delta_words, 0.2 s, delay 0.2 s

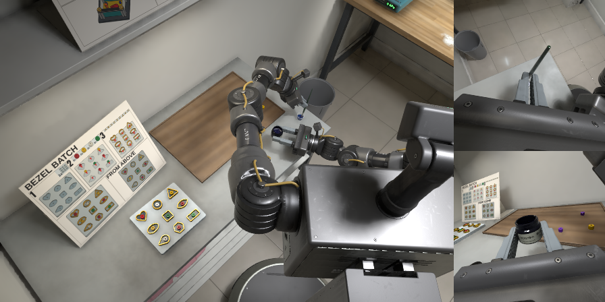R 241 1179 796, -96 0 30, 30 0 96, 42. L 355 1166 934, 64 77 8, 13 0 -99, 5. Base. Camera 1267, 4 86 52, 100 -4 0

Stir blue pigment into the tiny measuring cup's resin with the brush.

R right 0 tipaway 0 close 9 L left 1 near 5 tipaway 0 close 5 B500500500
